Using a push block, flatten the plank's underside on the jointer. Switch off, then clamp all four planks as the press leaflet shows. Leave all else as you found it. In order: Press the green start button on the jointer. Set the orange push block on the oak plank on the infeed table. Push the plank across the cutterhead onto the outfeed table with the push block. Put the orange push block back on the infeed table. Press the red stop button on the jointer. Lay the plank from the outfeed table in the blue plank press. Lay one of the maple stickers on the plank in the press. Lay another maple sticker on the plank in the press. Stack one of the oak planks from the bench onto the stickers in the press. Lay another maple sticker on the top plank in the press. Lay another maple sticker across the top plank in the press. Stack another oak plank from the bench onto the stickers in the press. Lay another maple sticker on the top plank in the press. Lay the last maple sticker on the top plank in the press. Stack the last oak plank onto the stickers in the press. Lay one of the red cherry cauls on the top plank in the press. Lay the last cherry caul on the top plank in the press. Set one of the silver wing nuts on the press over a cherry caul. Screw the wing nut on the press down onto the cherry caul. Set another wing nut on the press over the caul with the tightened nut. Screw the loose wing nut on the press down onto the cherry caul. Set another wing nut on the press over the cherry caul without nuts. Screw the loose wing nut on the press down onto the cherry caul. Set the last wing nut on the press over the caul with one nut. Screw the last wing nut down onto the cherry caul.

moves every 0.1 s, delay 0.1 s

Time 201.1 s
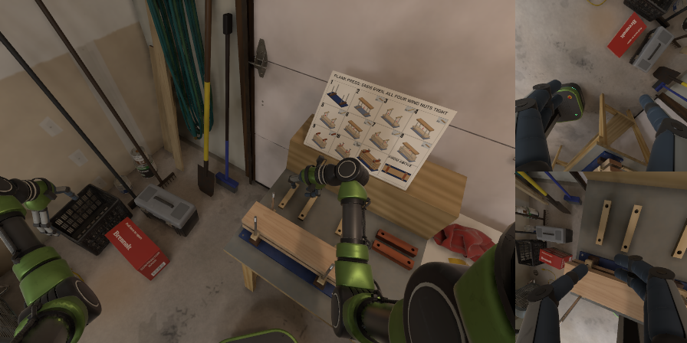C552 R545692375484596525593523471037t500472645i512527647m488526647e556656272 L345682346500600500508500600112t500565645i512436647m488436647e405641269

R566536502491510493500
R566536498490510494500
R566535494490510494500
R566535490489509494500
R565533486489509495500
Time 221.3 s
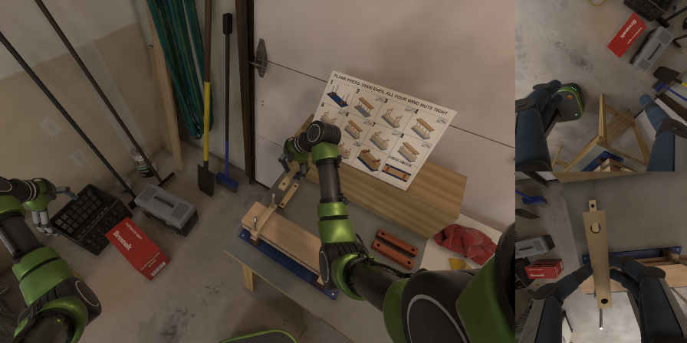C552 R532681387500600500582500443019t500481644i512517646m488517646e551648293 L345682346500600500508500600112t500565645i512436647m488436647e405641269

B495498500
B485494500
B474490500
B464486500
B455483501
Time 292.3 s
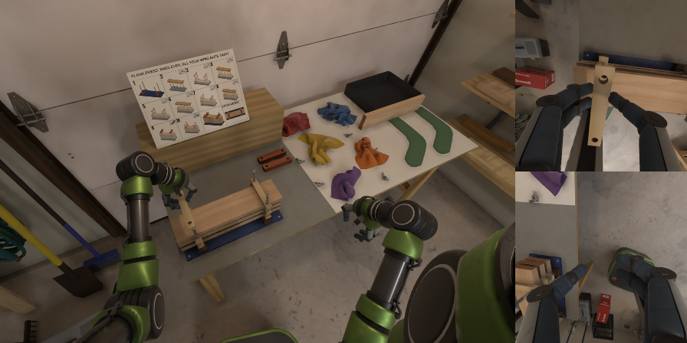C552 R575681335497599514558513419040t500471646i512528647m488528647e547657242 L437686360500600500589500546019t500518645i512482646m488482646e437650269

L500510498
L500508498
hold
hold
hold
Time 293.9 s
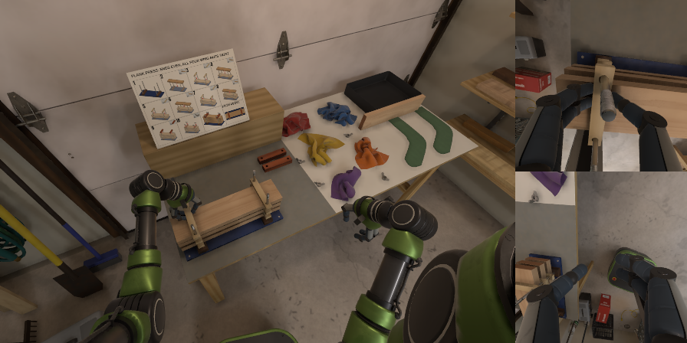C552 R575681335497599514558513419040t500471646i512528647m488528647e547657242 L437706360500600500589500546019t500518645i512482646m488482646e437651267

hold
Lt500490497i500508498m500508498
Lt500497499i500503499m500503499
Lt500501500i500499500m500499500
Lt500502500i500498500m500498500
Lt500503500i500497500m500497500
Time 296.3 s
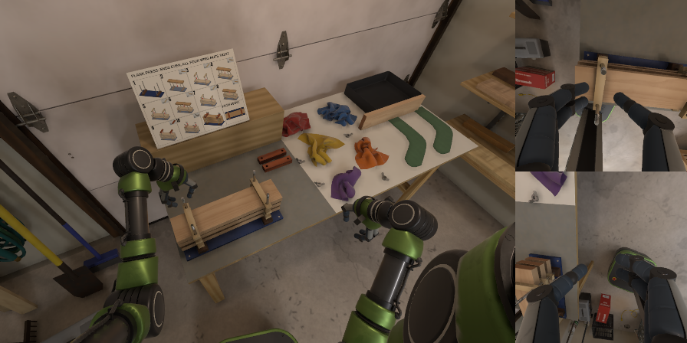C552 R575681335497599514558513419040t500471646i512528647m488528647e547657242 L437680360500600500589500546036t500527645i512474647m488474646e436649270

hold
hold
hold
B502495501
B506487503
L501499500 B511476506
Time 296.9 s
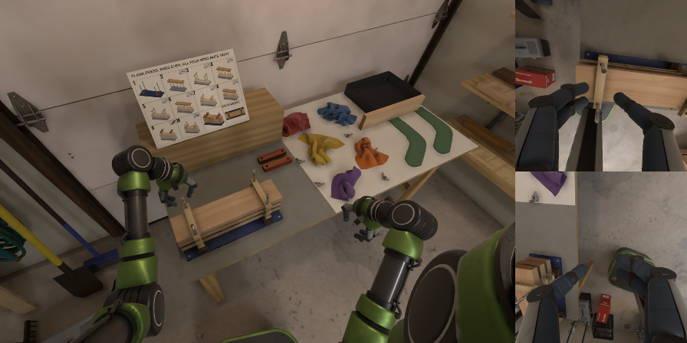C552 R575681335498599514558513419040t500471646i512528647m488528647e549657244 L437679360500600500589500546036t500527645i512474647m488474646e438649272

B515467508
B519458509
B523452511
B525446512
B527442513
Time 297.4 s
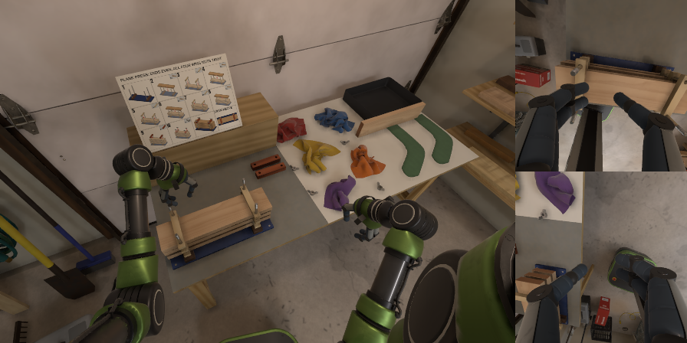C552 R575681335497599514558513419040t500471646i512528647m488528647e547657243 L437679360500600500589500546036t500527645i512474647m488474646e436649271

B528440514
B529439515
B528439514
B527441513
B526445513
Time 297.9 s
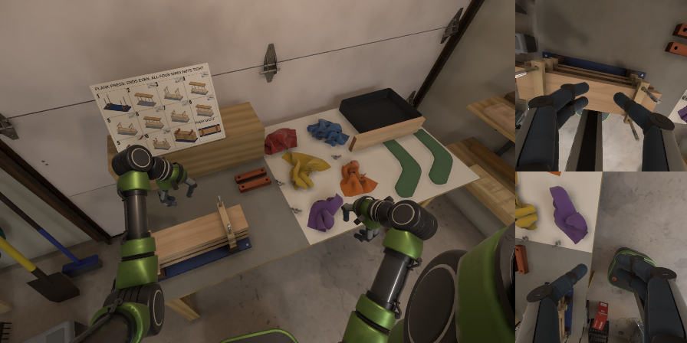C552 R575681335497599514558513419040t500471646i512528647m488528647e549657244 L437679360500600500589500546036t500527645i512474647m488474646e439649272

B523451512
B520457510
B516465508
B512474506
B508483504
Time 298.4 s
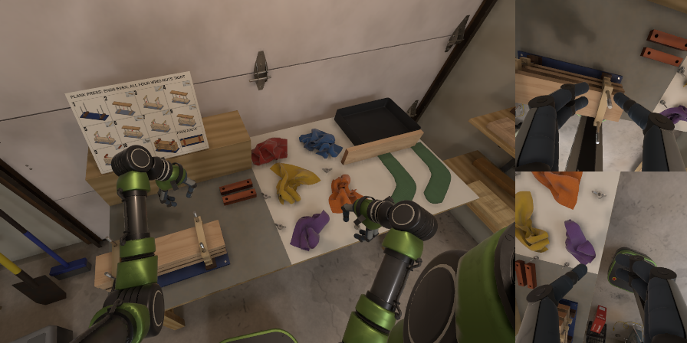C552 R574681334497599514558513419040t500471646i512528647m488528647e546657242 L436679359500600500589500546036t500527645i512474647m488474646e436649270

B504492502
B502494501
B503488502
B506478505
B510468507
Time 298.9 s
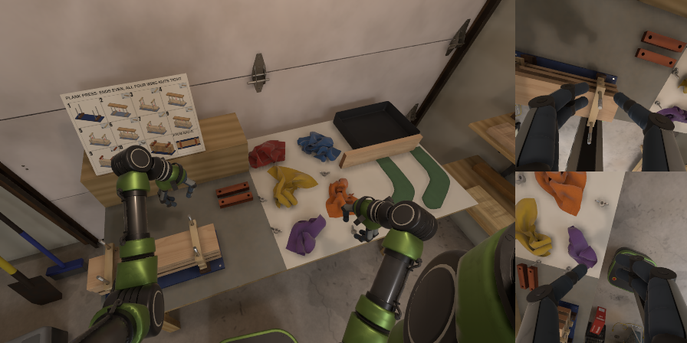C552 R576680335498599514558513419040t500471646i512528647m488528647e550657244 L438679360501600501589499546036t500527645i512474647m488474646e440649272

B513458508
B515450510
B516445512
B518441513
B519438513
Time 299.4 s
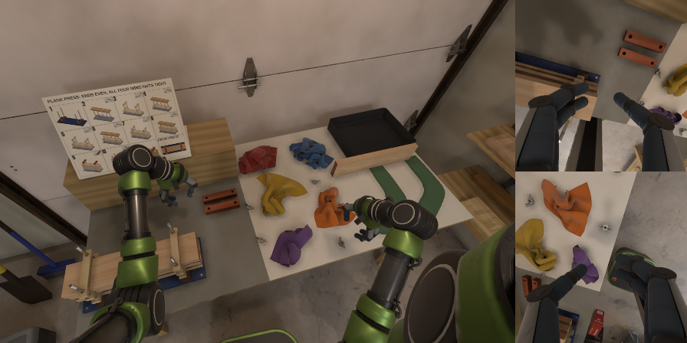C552 R575681335497599514558513419040t500471646i512528647m488528647e549657244 L437679360500600500589500546036t500527645i512474647m488474646e439649272

B519437513
B519437513
B519439513
B518442513
B517446512
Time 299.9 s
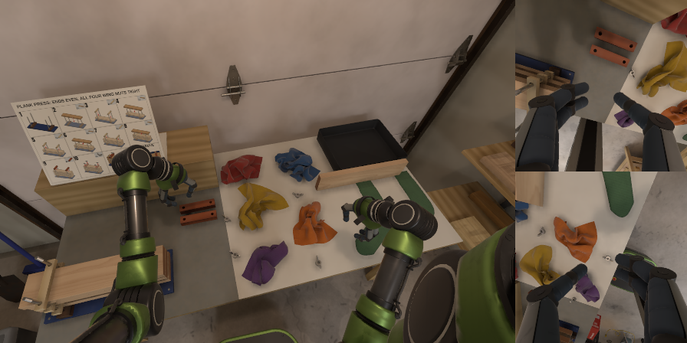C552 R575681335497599514558513419040t500471646i512528647m488528647e549657244 L436679360500600500589500546036t500527645i512474647m488474646e438649272

B515452510
B512460508
B509469506
B506478505
B503488503
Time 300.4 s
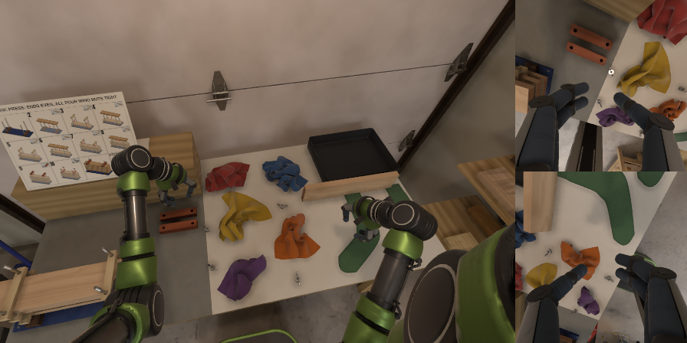C552 R574681334497599514558513419040t500471646i512528647m488528647e546657241 L436679359500600500589500546036t500527645i512474647m488474646e435649270

hold
hold
hold
hold
hold
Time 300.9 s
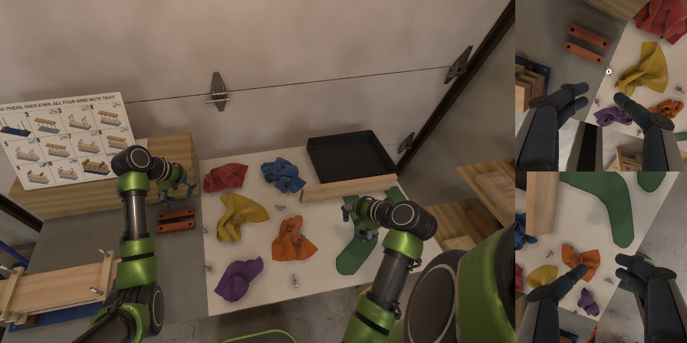C552 R575681335498599514558513419040t500471646i512528647m488528647e547657243 L437679360500600500589500546036t500527645i512474647m488474646e437649271

hold
hold
hold
hold
R510509517498506497500t500503500i500497500m500497500
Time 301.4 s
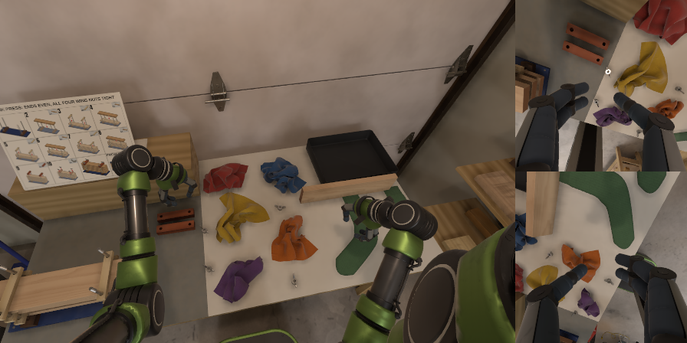C552 R575681335497599514558513419040t500471646i512528647m488528647e546657242 L437679360500600500589500546036t500527645i512474647m488474646e436649271

R521520535496512495500t500505499m500496499
R529527552495516493500t500502500m500498500
R531528560495517491500t500506498i500496499m500496499
R530525565496517489500t500499500i500499500m500500501
R527521567498517487500
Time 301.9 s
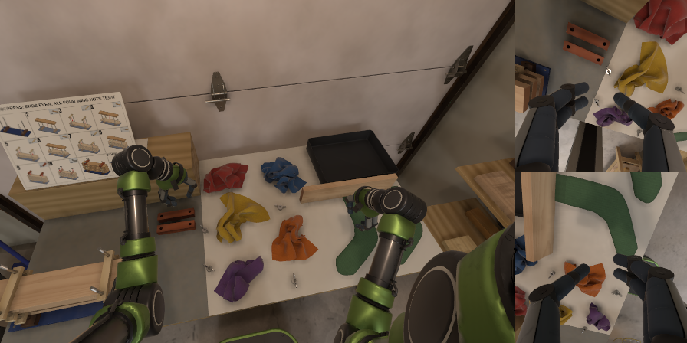C552 R584689350506600507544504410030t500477644i512524646m488524646e554658257 L437679360500600500589500546036t500527645i512474647m488474646e436649271

R523515569500516486500t500497501
R519511570501514485500
R515505572503512485500
R511500574505511484500
R505494575507509484500
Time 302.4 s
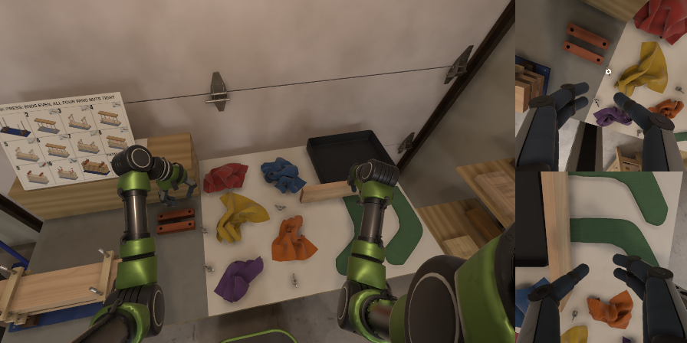C552 R593695381528596503524496403034t500474645i512525646m488525647e560654279 L437679360500600500589500546036t500527645i512474647m488474646e436649270

R500490571507506484500
R498490552506503489500
hold
R499496511503501497500
hold
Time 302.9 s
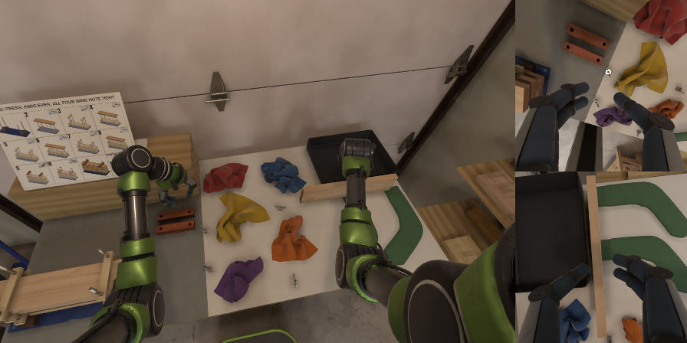C552 R594693399541591507518499402034t500474645i512525646m488525647e560648293 L437679359500600500589500546036t500527645i512474647m488474646e436649270

hold
hold
R503518502
R506537504
R508553505500501500500
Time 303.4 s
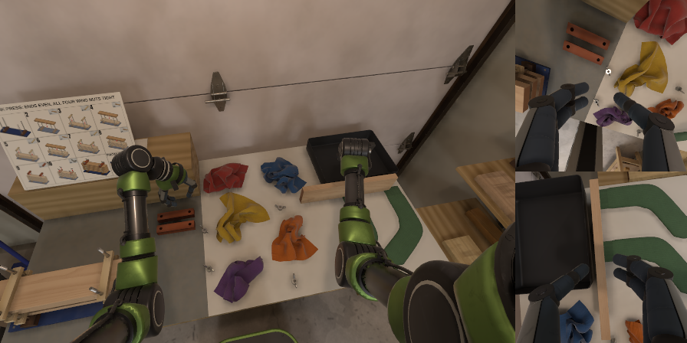C552 R594695401542591508517500402034t500474645i512525646m488525647e560648294 L437679360500600500589500546036t500527645i512474647m488474646e436649270

R509557505
R507552503
R504543502
R501537499
R500531499
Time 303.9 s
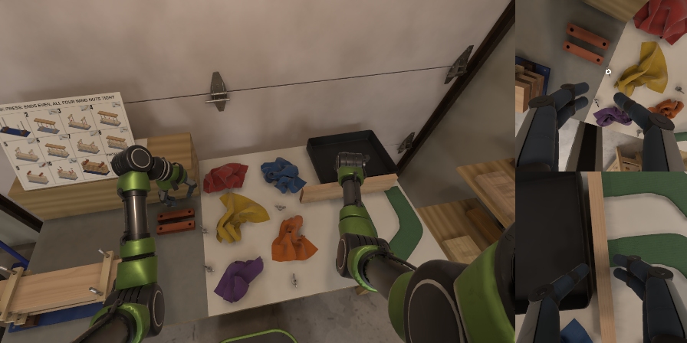C552 R597716403542591507516500401034t500474645i512525646m488525647e561645299 L437679359500600500589500546036t500527645i512474647m488474646e436649270

R500521498
hold
R499503499
hold
hold
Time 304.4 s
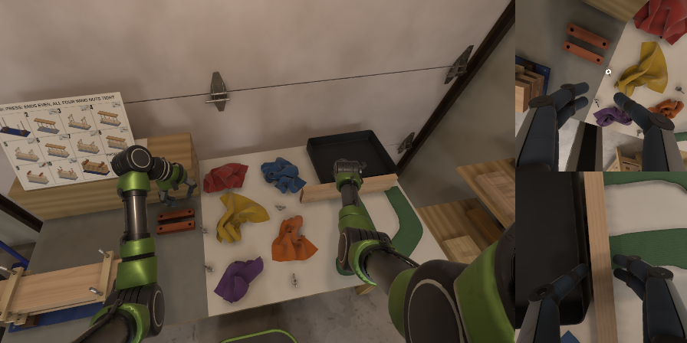C552 R597723403542591507516500401034t500474645i512525646m488525647e562644300 L437679359500600500589500546036t500527645i512474647m488474646e436649270

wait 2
R500499499
Rt500505500i500495500m500494499
hold
Rt500505500m500494500
Rt500505500i500495500m500495500
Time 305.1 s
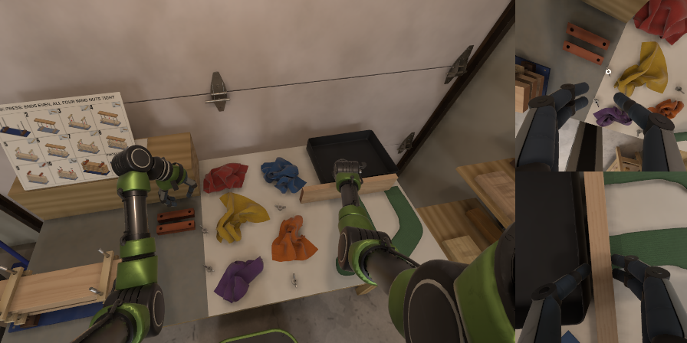C552 R597723403542591507517500401025t500478645i512521646m488521647e562644301 L437679359500600500589500546036t500527645i512474647m488474646e436649270

Rt500505500m500501500
Rt500505500i500501500m500501500
Rt500506498i500495498m500493498
Rt500517492i500484494m500482494
Rt500528484i500474489m500474489
Rt500530483i500473488m500473488
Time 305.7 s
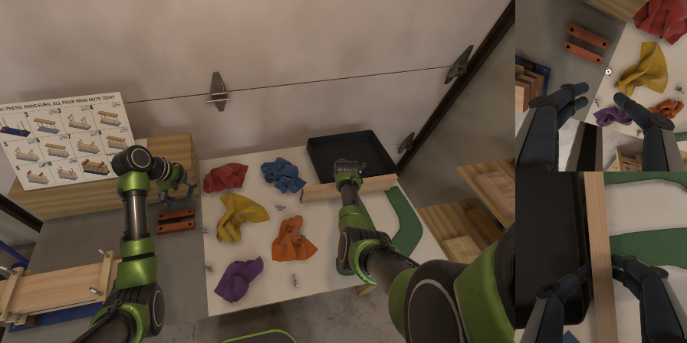C552 R597723403542591507517500401018t500484644i512519646m488519646e562644301 L437679359500600500589500546036t500527645i512474647m488474646e436649270

Rt500530483i500473488m500473488
Rt500529483
hold
hold
hold
hold
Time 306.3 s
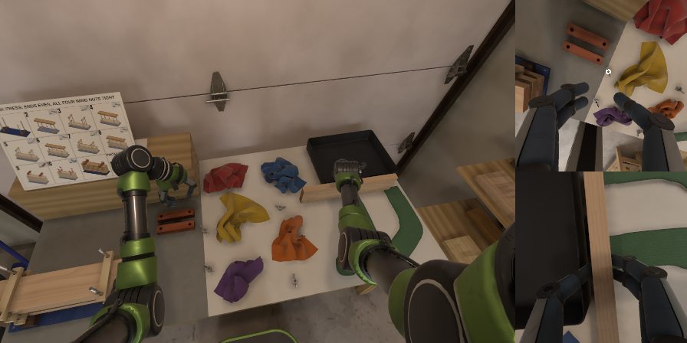C552 R597723403542591507516500401017t500484644i512519646m488519646e562644301 L437679359500600500589500546036t500527645i512474647m488474646e436649270

R499497498
hold
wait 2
R499474499 L509501496501504493500t500504500i500495500m500496500
R499451499 L518503494502507486500t500513500i500487500m500487500
R500430500 L525503492504509481500t500520500i500480500m500479500
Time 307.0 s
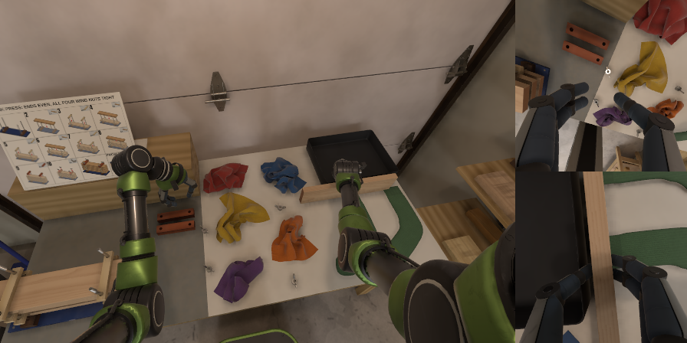C552 R597721402542591507516500401017t500484644i512519646m488519646e561645298 L438679359503600501590497544040t500529645i512472647m488472647e436650269

R499423498 L528501491505509479500t500525500i500475500m500475500
R495419498501499500500 L527498490505509478500t500526500i500473500m500473500
R490421498502497500500 L527495491505509477500t500520500i500480500m500480500
R478426498503493501500 L525493491506508476500
R466433496504488502500 L524491491506507476500i500496499
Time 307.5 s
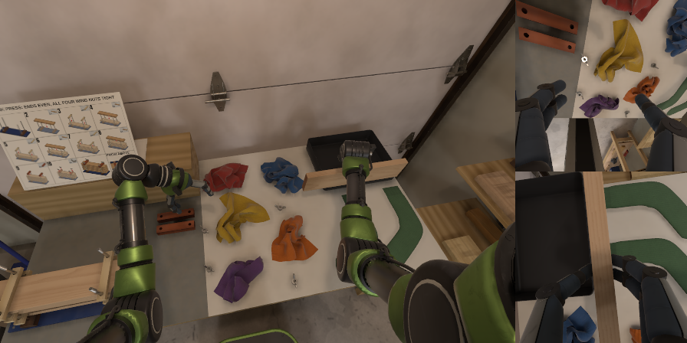C552 R596692402541591509518502402017t500484644i512519646m488519646e560647294 L450679356531595504590469532110t500564646i512438647m488437647e435651266

R453444493504483504500 L521488491507506476500
R443453490504480505500 L520485491507505476500
R436463488503477505500 L518482491508505476500
R433472486503476505500 L516481491508504476500
R433479485503475505500t500528485i500472487 L512479492508503476500
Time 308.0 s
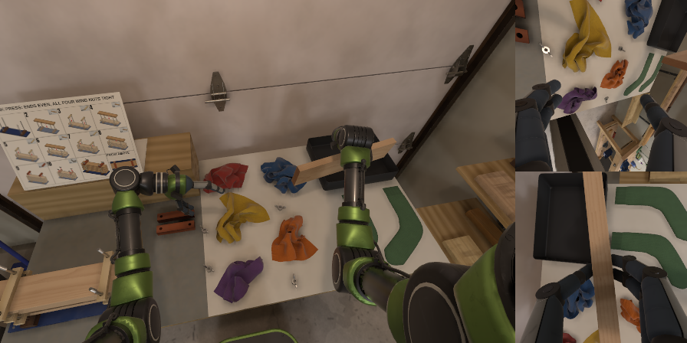C552 R576673400532592523541508409017t500484644i512519646m488519646e556650289 L459674354561579509577439520114t500567646i512435646m488435647e435652262

R433484483503475506500 L510477493508502476500
R434486481503475506500 L507476493508501476500
R434489479503475506500 L505476493508500478500
R435490477503475506500 L502482494506500484500
R435492475504475506500 L501489496
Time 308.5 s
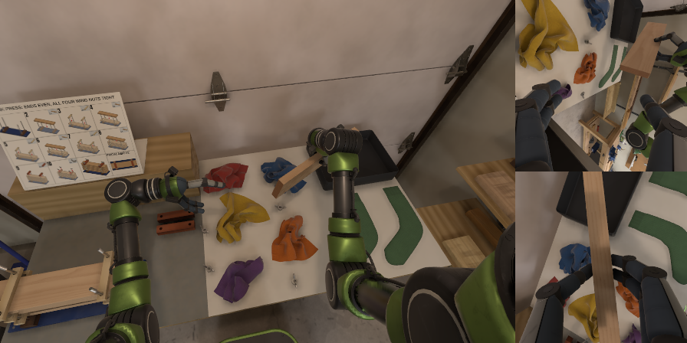C552 R548667393514593535570516431017t500484644i512519646m488519647e552653282 L464664351583553515552415510114t500567646i512435646m488435647e435654258

R436492473504475506500 L500495497502500496500
R437494472504475507500
R438494470504475507500
R439494467504475508500
R440494464504475508500
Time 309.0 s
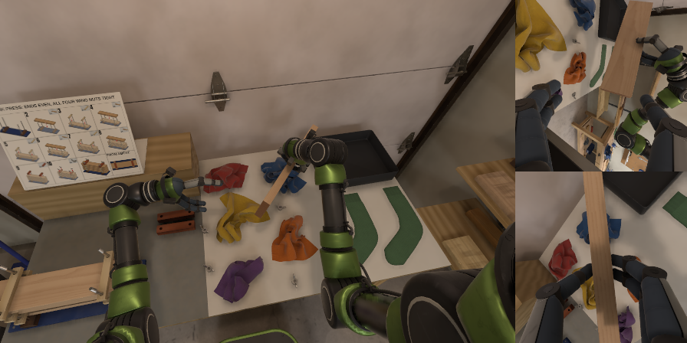C552 R522666383493591541588525459017t500484644i512519646m488519647e550655274 L464663351585550516549413509114t500567646i512435646m488435647e435654258

R442494462504476509500
R443494460504476509500m500472487
R444494458504476510500
R445493456505477510500 L501499499
R447493453505477511500
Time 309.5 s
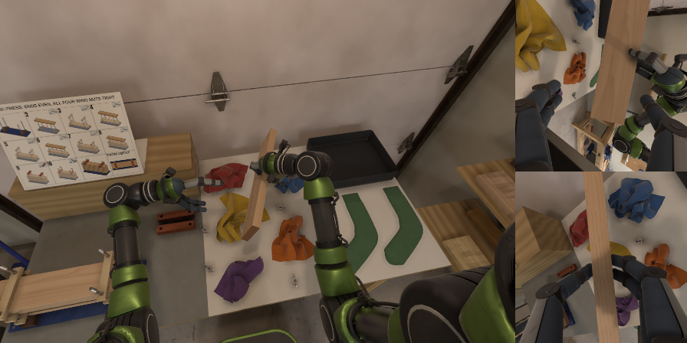C552 R501664370472587541592536487017t500484644i512519646m488519646e549657266 L464663351585550516549413509114t500567646i512435646m488435647e435654258

R449493451504477512500
R453492452504478512500
R467493464502484510500
R482495478
hold
